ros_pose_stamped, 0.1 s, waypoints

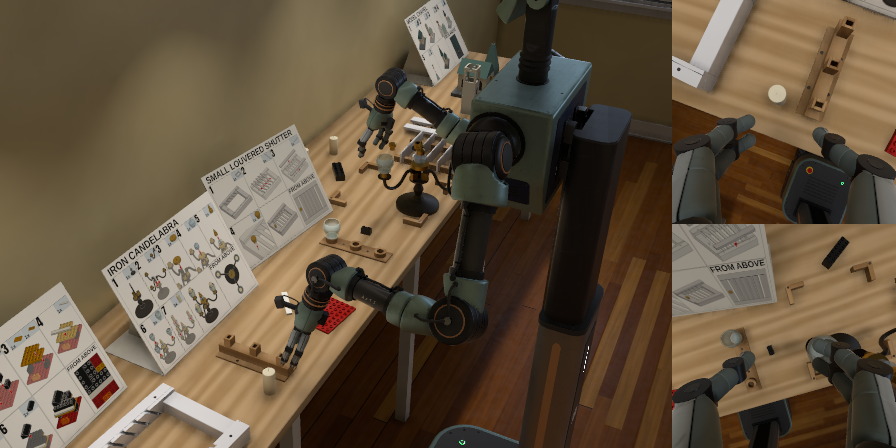R 589 -345 267, 28 -7 -96, -22 -98 1, 63, tips 0 -41 146, 12 39 147, -12 39 147. L 421 399 128, 31 14 -94, 32 -95 -4, 63, tips 0 41 145, 12 -39 147, -12 -39 146. Base. Camera -363 1670 1424, 39 -74 -54, -88 -47 0
right_pose: {position: {x: 0.5895, y: -0.3449, z: 0.2667}, orientation: {x: 0.983, y: -0.108, z: 0.143, w: 0.022}}
right_gripper: {position: 0.0629}
right_thumb: {thumb_x: 0.0000, thumb_y: -0.0408, thumb_z: 0.1456}
right_index: {index_x: 0.0115, index_y: 0.0393, index_z: 0.1469}
right_middle: {middle_x: -0.0115, middle_y: 0.0391, middle_z: 0.1468}
left_pose: {position: {x: 0.4213, y: 0.3992, z: 0.1276}, orientation: {x: -0.973, y: -0.155, z: -0.166, w: 0.045}}
left_gripper: {position: 0.0628}
left_thumb: {thumb_x: 0.0000, thumb_y: 0.0406, thumb_z: 0.1454}
left_index: {index_x: 0.0115, index_y: -0.0393, index_z: 0.1467}
left_middle: {middle_x: -0.0115, middle_y: -0.0393, middle_z: 0.1464}
base: {forward: 0.0000, left: 0.0000, turn_left: 0.000}

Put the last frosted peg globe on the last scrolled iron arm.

right_pose: {position: {x: 0.6061, y: -0.2943, z: 0.2110}, orientation: {x: 0.985, y: -0.069, z: 0.155, w: 0.013}}
right_gripper: {position: 0.0636}
right_thumb: {thumb_x: 0.0000, thumb_y: -0.0411, thumb_z: 0.1456}
right_middle: {middle_x: -0.0115, middle_y: 0.0395, middle_z: 0.1468}
left_pose: {position: {x: 0.4205, y: 0.3994, z: 0.1279}, orientation: {x: -0.973, y: -0.155, z: -0.166, w: 0.045}}
left_thumb: {thumb_x: 0.0000, thumb_y: 0.0408, thumb_z: 0.1454}
left_index: {index_x: 0.0115, index_y: -0.0388, index_z: 0.1467}
left_middle: {middle_x: -0.0115, middle_y: -0.0397, middle_z: 0.1464}
base: {forward: 0.0001, left: -0.0001, turn_left: 0.001}
